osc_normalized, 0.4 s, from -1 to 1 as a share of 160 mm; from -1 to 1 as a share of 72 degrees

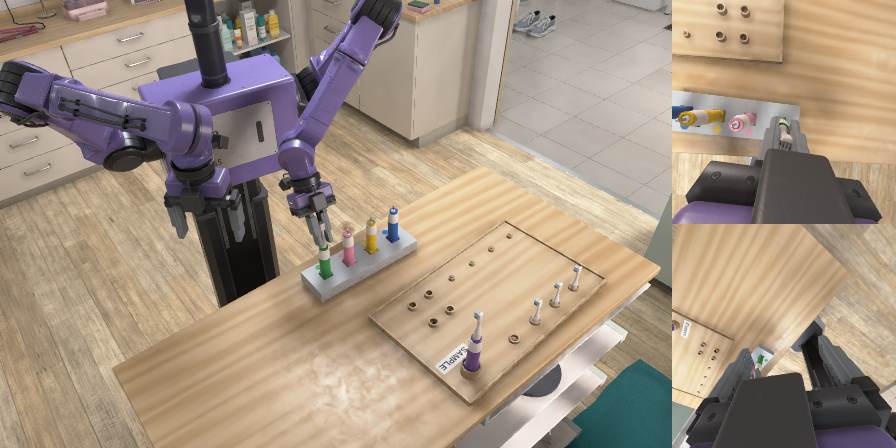R 475 -160 366, 0 0 -100, -57 -82 0, 94. L 379 95 153, 42 3 -91, 9 -100 0, 14. Base. Camera 1244 -270 1004, -69 32 -65, 46 89 -5

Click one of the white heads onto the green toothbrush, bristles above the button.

[0.000, 0.000, 0.000, 0.000, 0.000, 0.000, -1.00, 0.001, 0.002, 0.000, -0.002, 0.002, 0.000, 0.35, 0.000, 0.000, 0.000]
